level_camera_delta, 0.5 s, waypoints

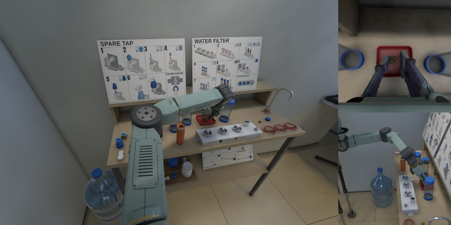R 223 475 653, -5 85 52, 98 -5 18, 26. Base. Camera 517, 0 57 82, 100 0 0

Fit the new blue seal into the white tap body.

R483378495498496497500 B500500500
